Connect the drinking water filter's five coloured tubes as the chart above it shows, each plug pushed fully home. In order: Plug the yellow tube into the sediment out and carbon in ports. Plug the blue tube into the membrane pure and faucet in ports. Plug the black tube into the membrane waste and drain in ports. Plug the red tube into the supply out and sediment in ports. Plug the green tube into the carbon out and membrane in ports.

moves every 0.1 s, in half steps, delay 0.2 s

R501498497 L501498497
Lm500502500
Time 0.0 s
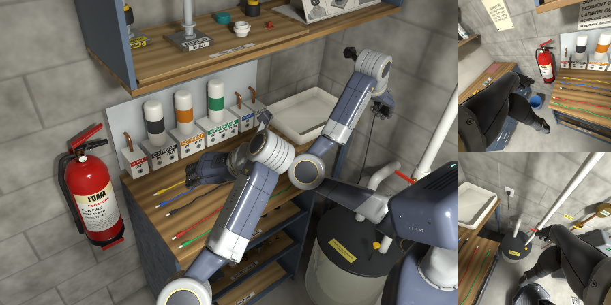C540 R600651472482597516589509545096t515488623i521606624m504606625r487607622l472604602e550657417 L493652404502594535597507476096t515512623i521394624m504394625r487393622l472396602e482650326

Li498500500m500519499r500511501l500502501
Li496500500m500544485r500542494l502524507
Li495500500m501554462r502563467l506554496
Lm502539457r503549448l507560468
Li498500500m502516471r502521458l505536455
Ll501510466
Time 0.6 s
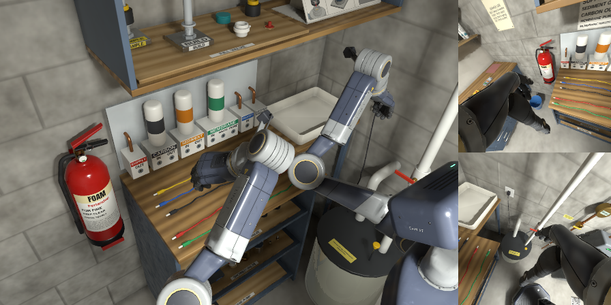C540 R600651472482597516589509545096t515488623i521606624m504606625r487607622l472604602e550657417 L493652404502594535597507476073t515512623i516396624m505453590r489458589l477452596e482650326

Lm500501494
Lm500500495r500500498l500498495
Rm500498500 Lr500500498l500499497
Ri498500500m500481499r500489501l500498501 Lr500500498l501500498
Ri496500500m500456485r500458494l502476507 Lr500500498
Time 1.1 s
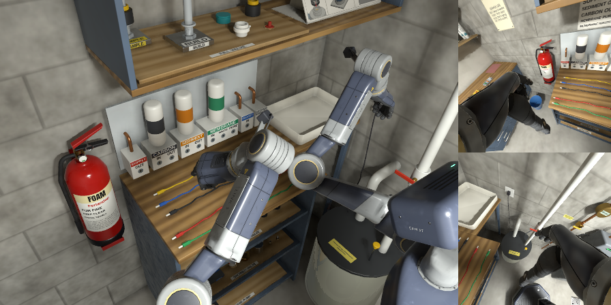C540 R600651472482597516589509545096t515488623i521606624m504606625r487607622l472604602e550657417 L493652404502594535597507476072t515512623i515394624m506456575r490460569l478461561e482650326

Ri495500500m502446462r502437467l506446496
Rm502461457r503451448l507440468
Ri498500500m502484471r502479458l505464455 Lr500499499
Rl501490466
Rm500499494
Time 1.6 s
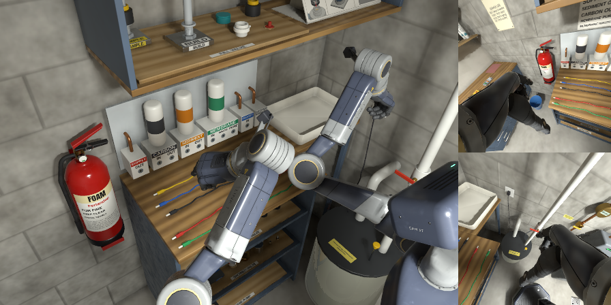C540 R600651472482597516589509545071t515488623i516604624m506544581r490539574l479538576e550657417 L493652404502594535597507476072t515512623i515394624m506456574r490460567l479461560e482650326

Rm500500495r500500498l500502495
R503496497r500500498l500501497 L503496497
R503484497r500500498l501500498e500486500 L503484497e500486500
R502468499r500500498e500470500 L502468499e500470500
R502456499e501460502 L502456499e501460502
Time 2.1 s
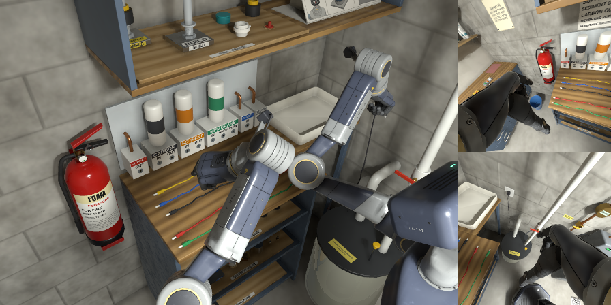C540 R600650472482597516589509545072t515488623i515606624m506544574r490539568l478539560e551656417 L493651403502594535597507476072t515512623i515394624m506456574r490460566l479461560e482649326

R503450497e501456502 L503450497e502458504
R501450497r500501499e501456502 L503450497e501456502
R501454497e500458500 L501454497e500458500
R501460497e499462498 L501458497e500460500
R501462497e499464498 L501462497e500464500
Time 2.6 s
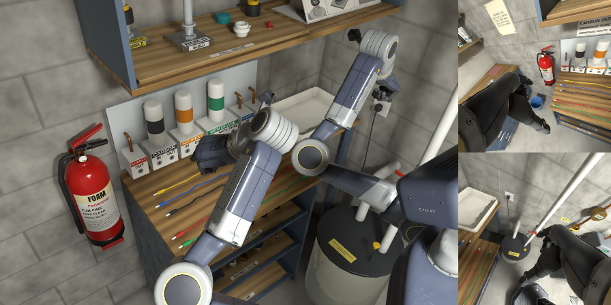C540 R600636472482597516589509545072t515488623i515606624m506544574r490540567l479539560e551643417 L493637403502594535597507476072t515512623i515394624m506456574r490460566l479461560e482637326

R501464497e500466500 L501464497e500466500
R501466497e498468501 L501466497e498468501
R503462497e498464501 L504462498e498462501
R503462497e497464499 L504462498e497462499
R501474497e497474497 L501474497e497470497
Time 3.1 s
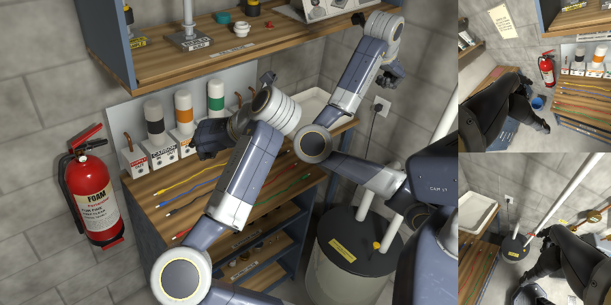C540 R600627472482597516589509545072t515488623i515606624m506544574r490540567l479539560e551633417 L493628404502594535597507476072t515512623i515394624m506456574r490460566l479461560e482626326

R501488497 L501490497
L501498497
R502498499 L501498497
hold
hold
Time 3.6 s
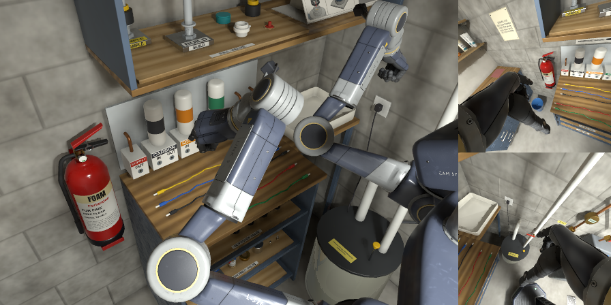C540 R600623472482597516589509545072t515488623i515606624m506544574r490540567l479539560e550629417 L493625404502594535597507476072t515512623i515394624m506456574r490460566l479461560e482622326

hold
L501500497
L496502502501502502500
L489506505501504502500e494520507
L482510510501504502500e491534510
L477516512502506504500e491540510
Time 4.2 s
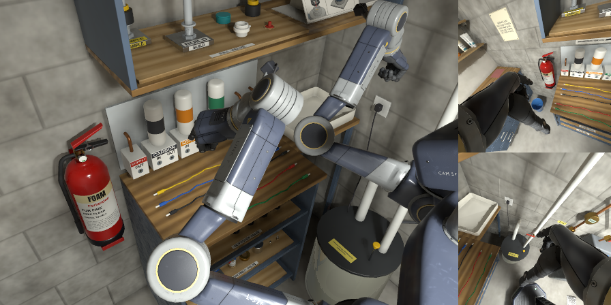C540 R600623472482597516589509545072t515488623i515606624m506544574r490540567l479539560e551629417 L491625404502594535596508474072t515512623i515394624m506456574r490460566l479461560e481624326

R501500497 L473522514502508504500e491546508
L468526516502508506500e491556508
L461532517503508507500e493562509
L457540516501508508500e496570511
L452548514499506509500e498578512
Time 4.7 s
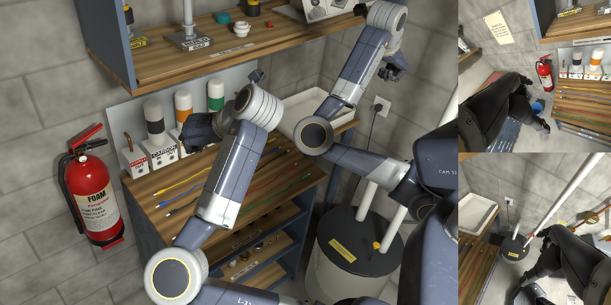C540 R600623473482597516589509545072t515488623i515606624m506544574r490540567l479539560e550629417 L483632409500593536594512468072t515512623i515394624m506456574r490460566l479461560e479638329

L446556512498506512500e506588513
L442564507497504512500e509594507
L442574501493502514500e515594504
L441582495489502516500e522598501
L442590488486502517500e530596498
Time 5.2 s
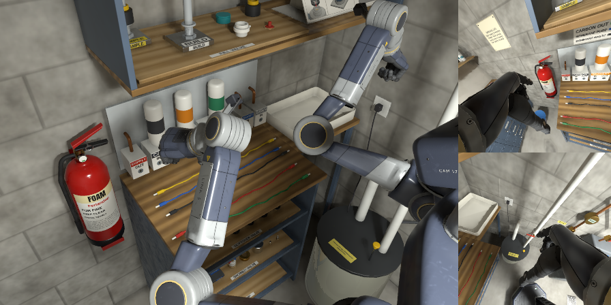C540 R600623473482597516589509545072t515488623i515606624m506544574r490540567l479539560e550629417 L468647412494594534591519463072t515512623i515394624m506456574r490460566l479461560e481661331

L443598479482500519500e536596493
L448606470477498518500e542596491
L453610461475498517500e549592488
L460612452470498517500e554586483
L467612444466498517500e559578481
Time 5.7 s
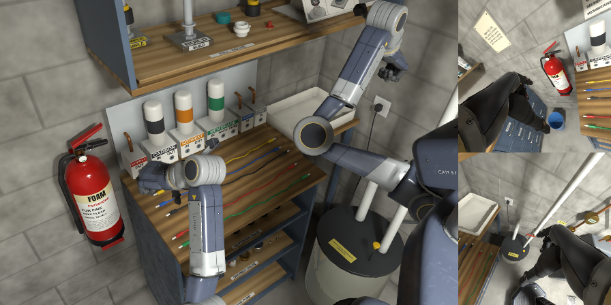C540 R600623473482597516589509545072t515488623i515606624m506544574r490540567l479539560e550629417 L450677406477596515586527457072t515512623i515394624m506456574r490460566l479461560e491688329

L476610439463500516500e560572478
L482606434461500515500e561564476
L490598430460502513500e561556476
L496590430459502511500e559548475
L500582430458502509500e557540475
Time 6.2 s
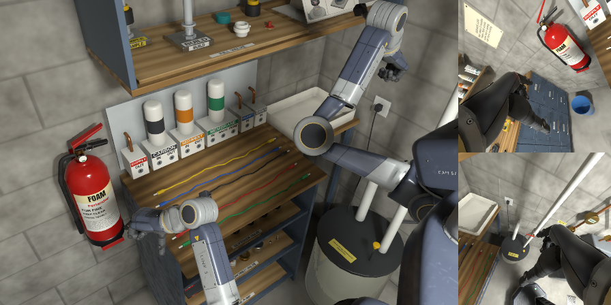C540 R600623472482597516589509545072t515488623i515606624m506544574r490540567l479539560e550629417 L443707388464591481582522448072t515512623i515394624m506456574r490460566l479461560e508707322

L504572433462504508500e552534475
L509562440466504506500e548528475
L511550445467504505500e541522480
L511540454471504504500e536516482
L509532461477504503500e529512485
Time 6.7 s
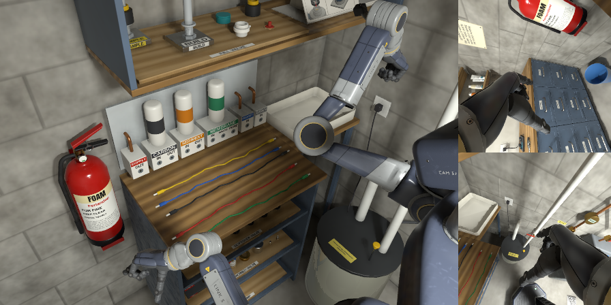C540 R600623472482597516589509545072t515488623i515606624m506544574r490540567l479539560e550629417 L443725371457578455580509440072t515512623i515394624m506456574r490460566l479461560e523716315

L507524471484502503500
L505514481489502500500
L503506488494502501500
L502500495498500501500
hold
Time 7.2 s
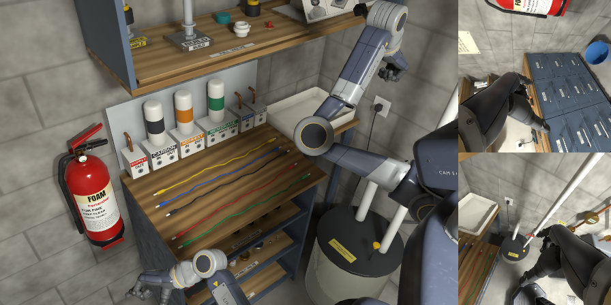C540 R600623472482597516589509545072t515488623i515606624m506544574r490540567l479539560e550629417 L445731362454568443577500437072t515512623i515394624m506456574r490460566l479461560e528719311

hold
hold
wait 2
L503498497
hold
hold
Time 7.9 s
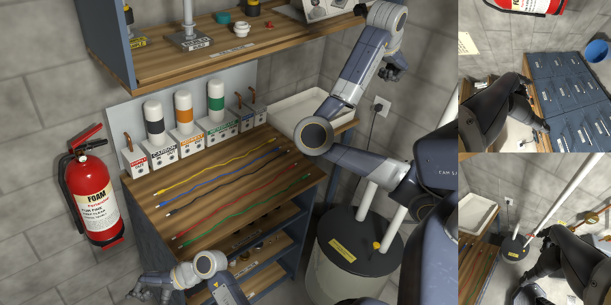C540 R600623472482597516589509545072t515488623i515606624m506544574r490540567l479539560e550629417 L445731362454568443578500437072t515512623i515394624m506456574r490460566l479461560e528719311

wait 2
R500500500501498497500
R500502504502498495500
R497502508502496490500e499522509
R494504511503492486500e500536515
R492508517505490481500e500544515
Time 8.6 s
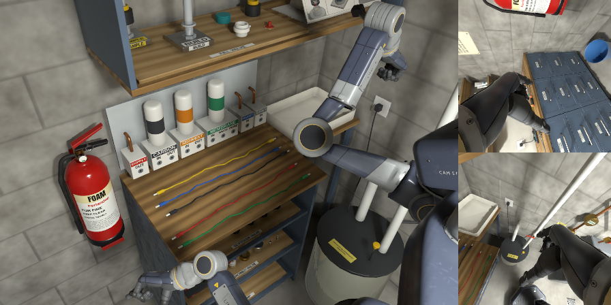C540 R600624474486598517588505546072t515488623i515606624m506544574r490540567l479539560e550632417 L445731362454568443578500437072t515512623i515394624m506456574r490460566l479461560e528719311

R490512522505488476500e499556513
R486514523503484472500e503564516
R483516527503482471500e508570518 Le498498501
R479522531503480466500e512576517
R473530533501476462500e517586514
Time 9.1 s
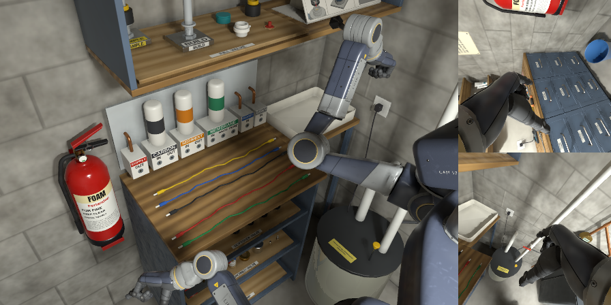C540 R596627481507598519580483558072t515488623i515606624m506544574r490540567l479539560e551647422 L445731362454568443578500437072t515512623i515394624m506456574r490460566l479461560e528719311

R469538533498474460500e523590512
R467546534497472458500e530594509
R462556534494468455500e534592503
R460566533489466455500e541592500
R458578529487466455500e548592495
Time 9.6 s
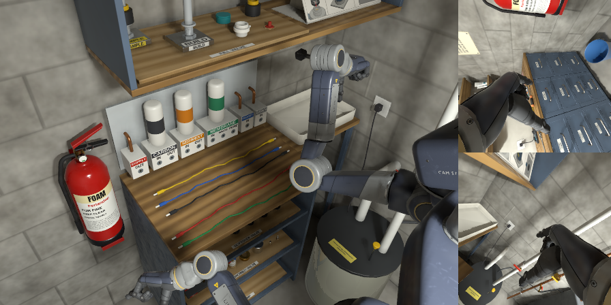C540 R588639491540589522550459576072t515488623i515606624m506544574r490540567l479539560e558672424 L445731362454568443578500437072t515512623i515394624m506456574r490460566l479461560e528719311

R458588525485464456500e554590488
R459598520481462456500e557586482
R460610513477462458500e560580477
R462618503476462460500e562574471
R462620497476462465500e562566467
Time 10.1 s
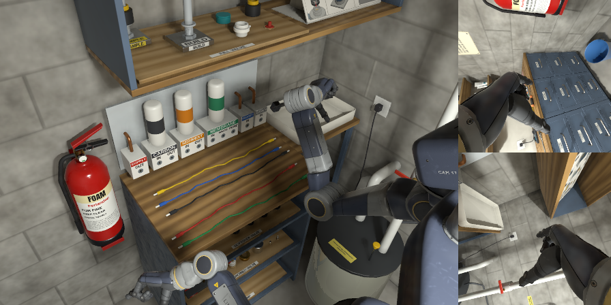C540 R576667498568568528497464593072t515488623i515606624m506544574r490540567l479539560e573697420 L445731362454568443578500437072t515512623i515394624m506456574r490460566l479461560e528719311

R448622490478458470500e558556464
R424622480482450479500e556550463
R409624470484446487500e553542462
R407622457484448494500e549534462
R418616446484454498500e543528464
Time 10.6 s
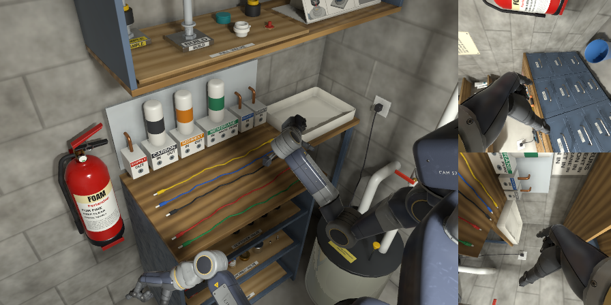C540 R559698495567558545454485588072t515488623i515606624m506544574r490540567l479539560e589712410 L445731362454568443578500437072t515512623i515394624m506456574r490460566l479461560e528719311

R433604440483460501500e537524469
R446590440483468501500e532518473
R459574446486474502500e524512479
R472556455487480501500e519508483
R483536470490488502500e511504491
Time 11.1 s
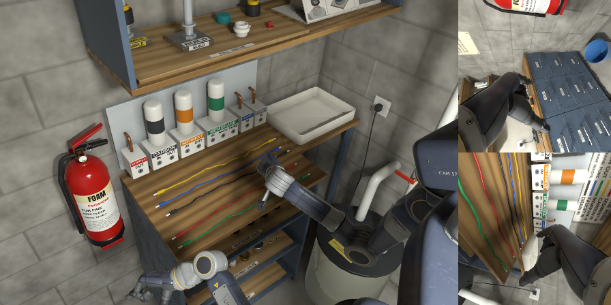C540 R541726481550565557426498567072t515488623i515606624m506544574r490540567l479539560e600718401 L445731362454568443578500437072t515512623i515394624m506456574r490460566l479461560e528719311

R491516484494494502500
R499504494
hold
hold
hold
hold
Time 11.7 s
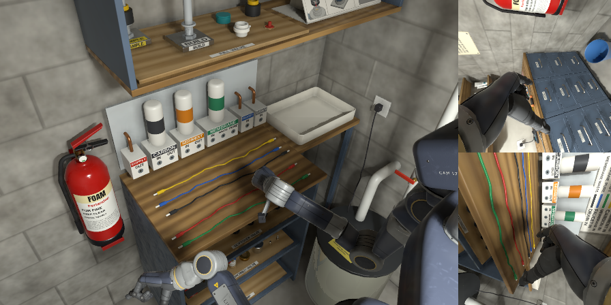C540 R538731476546568557422500563072t515488623i515606624m506544574r490540567l479539560e601719399 L445731362454568443578500437072t515512623i515394624m506456574r490460566l479461560e528719311

hold
R504496498
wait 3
B504495496
B513486489
B524475481
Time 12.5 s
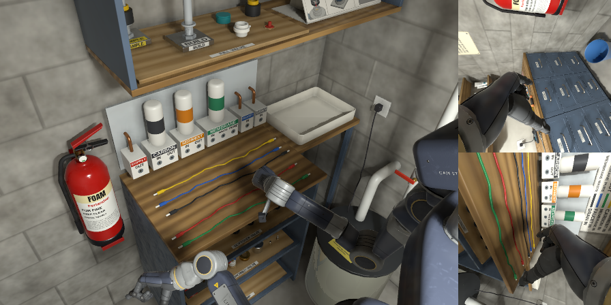C540 R538731477546568557422500563072t515488623i515606624m506544574r490540567l479539560e602719400 L445731362454568443578500437072t515512623i515394624m506456574r490460566l479461560e528719313

B532467475
B537461470
B538459469
B536461470
B531467475
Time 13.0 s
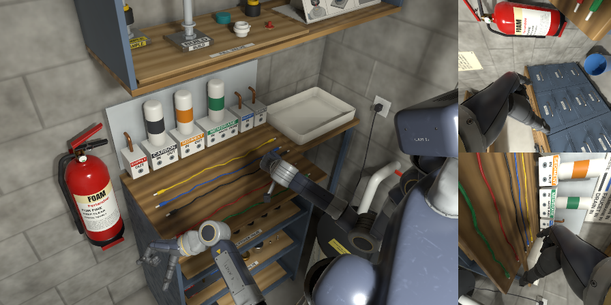C540 R552732509552568551429501571072t515488623i515606624m506544574r490540567l479539560e607719425 L448731404448568448571500429072t515512623i515394624m506456574r490460566l479461560e525719345

B522476482
B512487490
B506496495
B510499496
B521497493
